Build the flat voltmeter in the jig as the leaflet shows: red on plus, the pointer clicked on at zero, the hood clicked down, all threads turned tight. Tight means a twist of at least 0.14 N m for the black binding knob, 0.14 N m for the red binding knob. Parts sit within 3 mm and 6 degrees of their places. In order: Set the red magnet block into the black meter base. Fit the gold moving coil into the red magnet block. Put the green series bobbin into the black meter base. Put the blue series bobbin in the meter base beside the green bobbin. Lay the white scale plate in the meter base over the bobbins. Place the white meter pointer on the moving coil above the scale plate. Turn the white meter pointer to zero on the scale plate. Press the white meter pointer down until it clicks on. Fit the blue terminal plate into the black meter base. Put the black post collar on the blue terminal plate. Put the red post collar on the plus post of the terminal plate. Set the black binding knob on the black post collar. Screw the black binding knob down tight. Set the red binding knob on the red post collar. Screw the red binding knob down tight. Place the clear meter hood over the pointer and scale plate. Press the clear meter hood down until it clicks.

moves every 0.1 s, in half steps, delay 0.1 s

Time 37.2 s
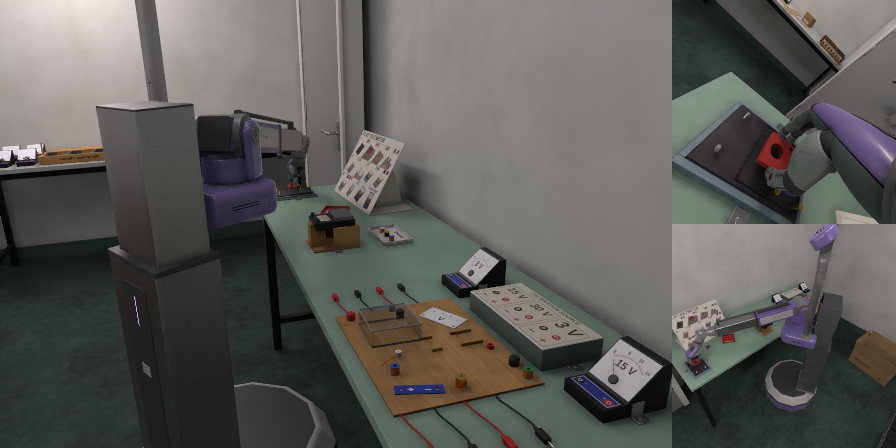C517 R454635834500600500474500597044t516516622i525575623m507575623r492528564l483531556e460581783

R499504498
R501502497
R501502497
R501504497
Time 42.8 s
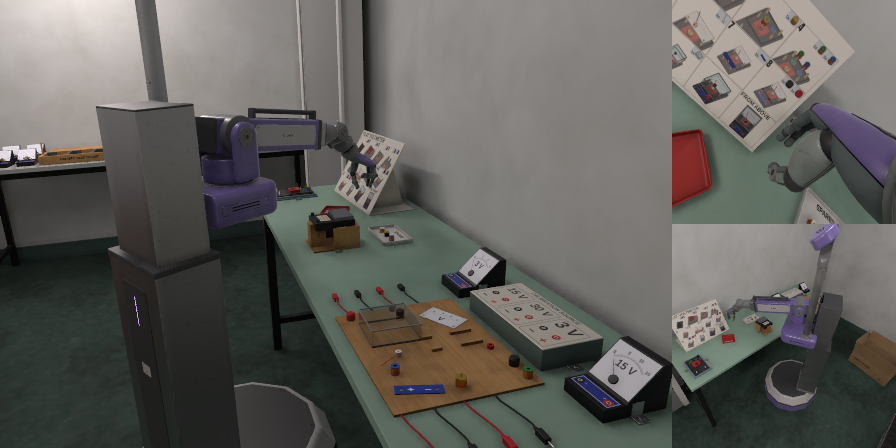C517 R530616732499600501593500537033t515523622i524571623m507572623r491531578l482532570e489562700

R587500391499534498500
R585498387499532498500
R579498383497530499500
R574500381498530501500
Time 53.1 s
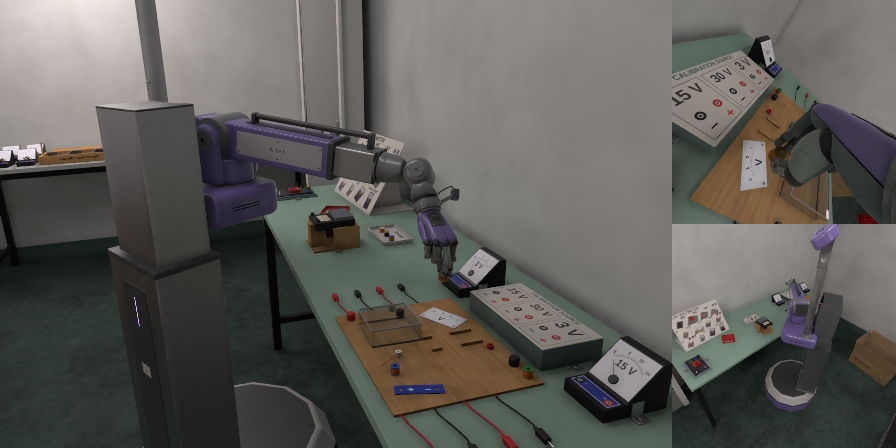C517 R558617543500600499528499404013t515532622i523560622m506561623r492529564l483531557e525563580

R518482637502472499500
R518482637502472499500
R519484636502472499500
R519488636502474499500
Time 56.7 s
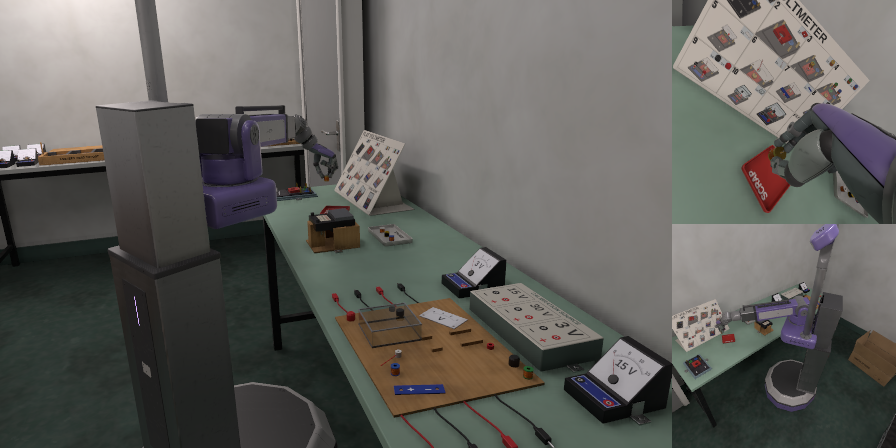C517 R487612776501600499596499529013t514532622i523560622m506561623r492529564l483531557e454560741

R424504615503462503500
R426514614502462504500
R429526615501460502500
R432538612503460501500
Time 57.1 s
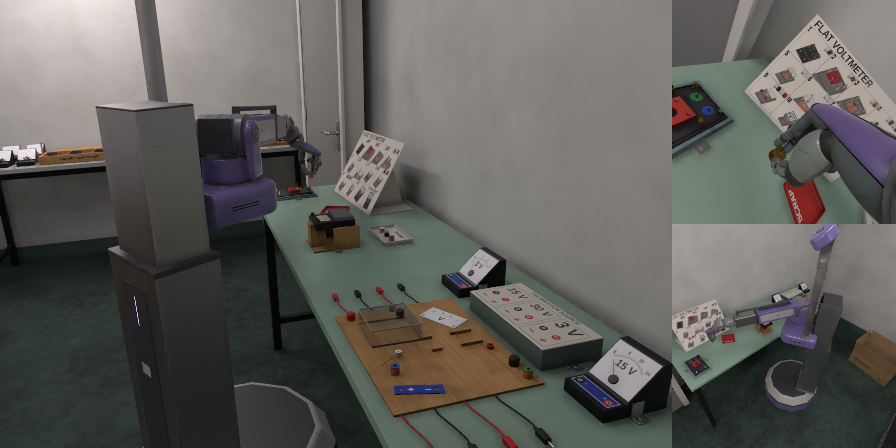C517 R471615799501600499584500554013t514532622i523560622m506561623r492529564l483531557e446562757

R434546611503462501500
R439550608503462501500
R444552604501464502500
R456548588501468502500
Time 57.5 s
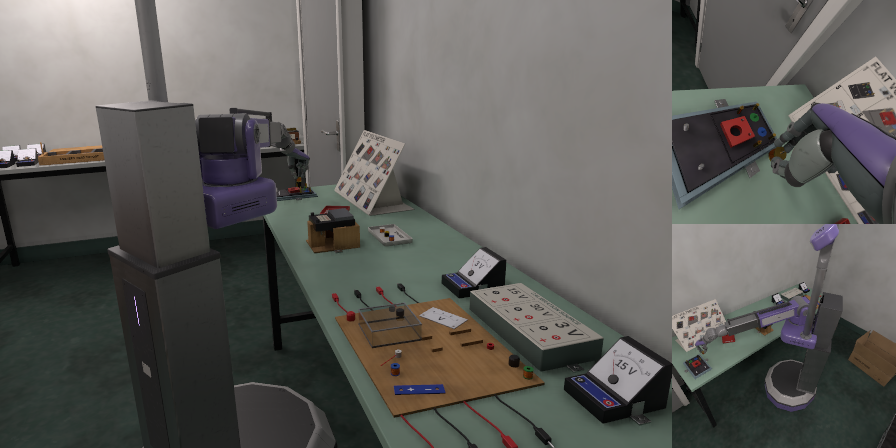C517 R458625821501600499567500574013t514532622i523560622m506561623r492529564l483531557e439571773

R467540572503474501500
R481530550503482501500
R489520534503488501500
R497508517
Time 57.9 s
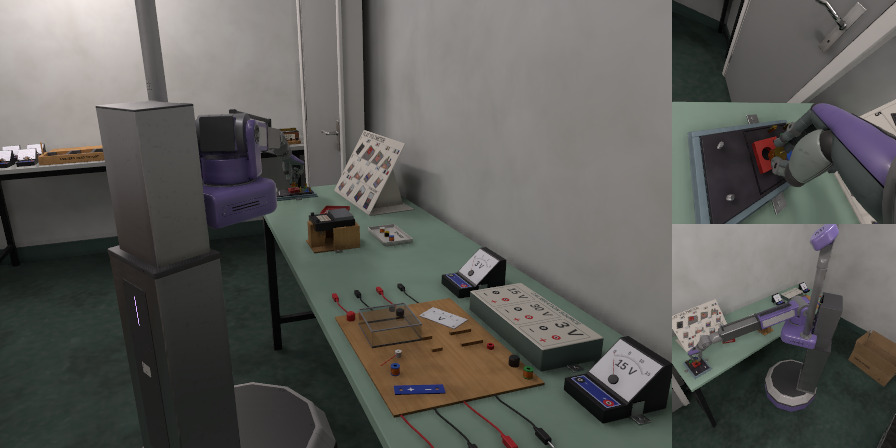C517 R453632833500600500556500583013t514532622i523560622m506561623r492529564l483531557e438577783

hold
hold
hold
Rt501512496
hold
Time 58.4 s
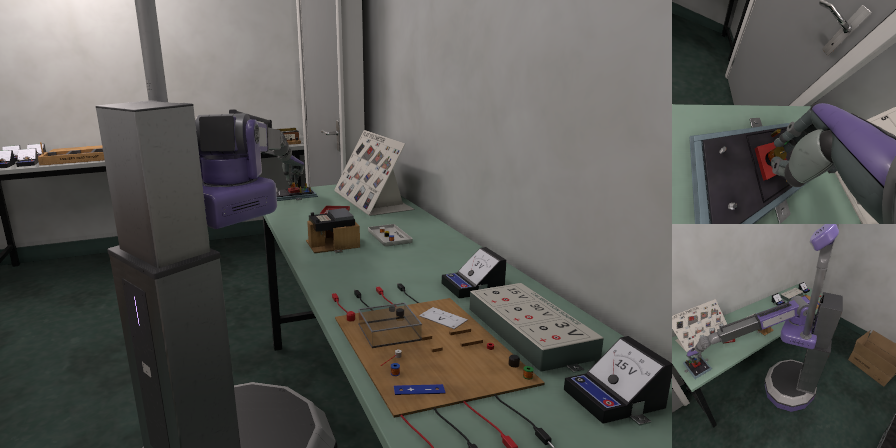C517 R453632834500600501555500583013t514532622i523560622m506561623r492529564l483531557e438578783

hold
hold
hold
R499496494
hold
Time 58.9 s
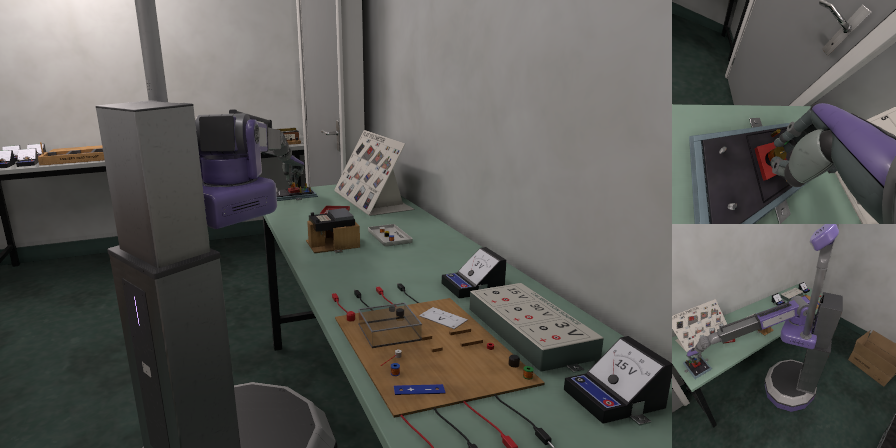C517 R453632833500600501555500583013t514532622i523560622m506561623r492529564l483531557e438578783

hold
R501498497
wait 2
R502500499
R502502499
R502504499498500501500
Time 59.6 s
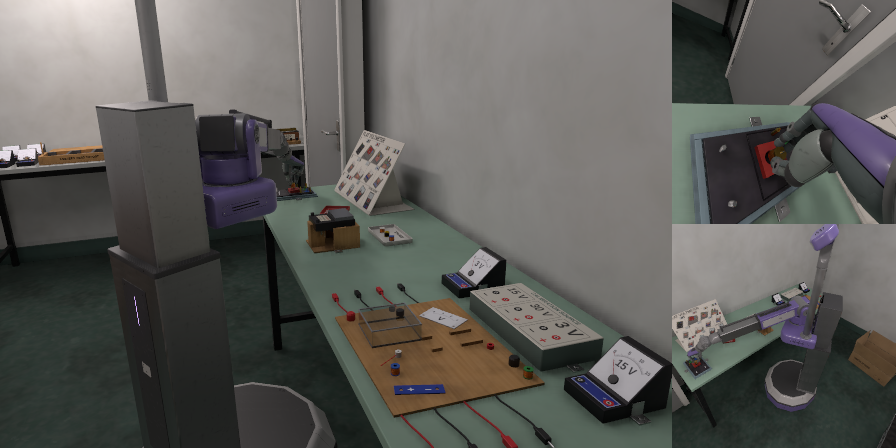C517 R453633833500600501555500583013t514532622i523560622m506561623r492529564l483531557e438578783

R500506500
R499506498
R499506498
R501504497
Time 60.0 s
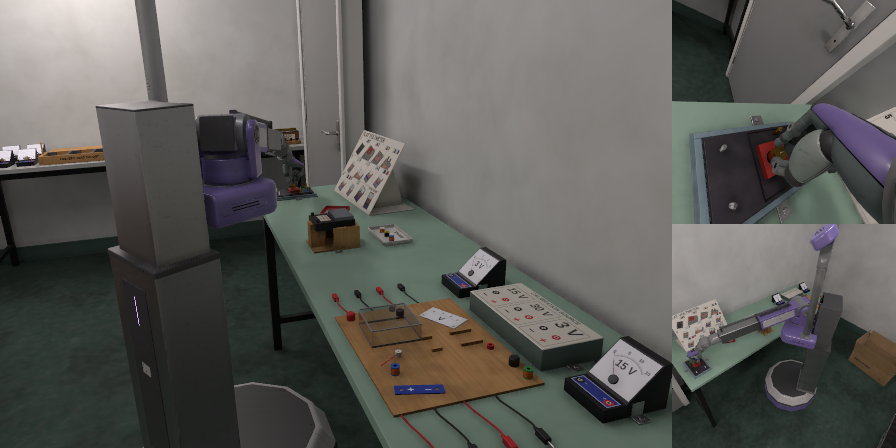C517 R453634833500600500555501583013t514532622i523560622m506561623r492529564l483531557e439579783

R501504497
R501504497
R501506497
R499504498
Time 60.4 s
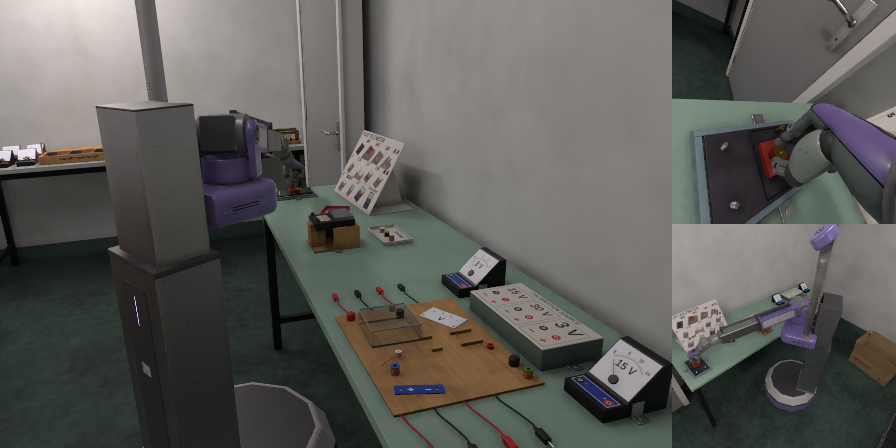C517 R453636833500600500555501583013t514532622i523560622m506561623r492529564l483531557e439581783

R499502498
hold
hold
hold
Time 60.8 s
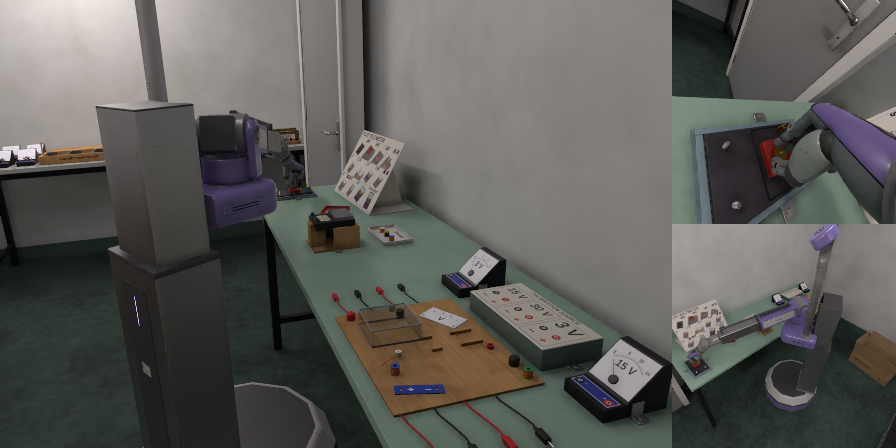C517 R453637833500600500555501583013t514532622i523560622m506561623r492529564l483531557e439581783

Rt501507498i499497499m500495498r500500499
Rt500501500i500499500m500499500r500500499l501500500
Rt500499500i500501500m500501500r499500500l499500500
Rr499500500l500500501
R501498497t500500499i500501500m500501499r500500499l500500501
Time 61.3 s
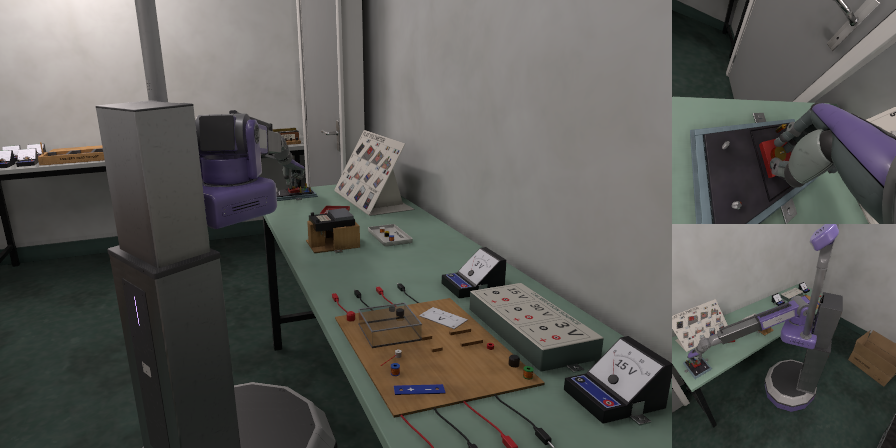C517 R453637833500600500555501583017t514530622i523561623m506562623r492529565l482531557e439581783

Rt500499499i500501500m500501499r501500500l501500500
Rt500496500i500505500m500505500
Rt500494500i500507500m500507500r500501504l500500506
Rt500497500m500505500r499501506l500500505
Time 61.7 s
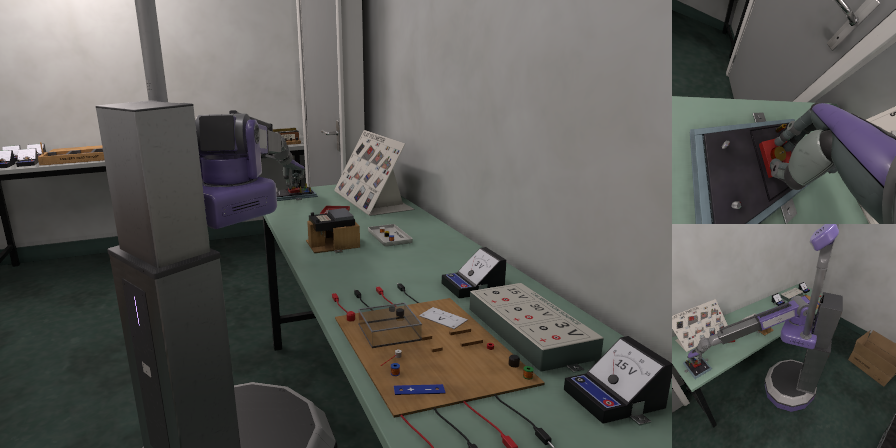C517 R453637833500600500555501583024t514527622i523565623m506567623r493529566l483531558e439581783

Rt501499500l500501509
R499496498m501501500r499500506l500500504
R499492498r500500505l500500506
R501482497r500501504l500500505
